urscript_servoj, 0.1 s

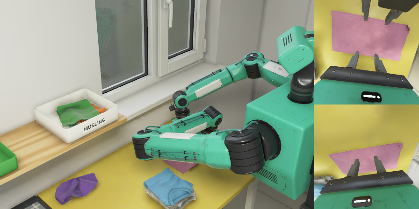R joints 89 16 -114 77 105 -73 -124, 605 -58 839, -21 0 -98, 1 -100 0, 46. L joints 70 13 -94 103 57 -87 92, 495 -48 838, 21 1 -98, 0 -100 -1, 46. Torso joints 650. Base. Camera -458 1077 1907, 65 -58 -49, -67 -75 0
servoj([1.5462, 0.2804, -1.9810, 1.3465, 1.8315, -1.2671, -2.1593]) # right
rq_move(149) # right
servoj([1.2259, 0.2235, -1.6452, 1.8044, 0.9921, -1.5241, 1.6121]) # left
rq_move(149) # left
set_torso([0.650])
set_base([0.000, 0.000, 0.0000])

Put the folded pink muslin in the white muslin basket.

servoj([1.5415, 0.2802, -1.9820, 1.3436, 1.8287, -1.2642, -2.1606]) # right
rq_move(148) # right
servoj([1.2220, 0.2217, -1.6479, 1.8001, 0.9876, -1.5207, 1.6108]) # left
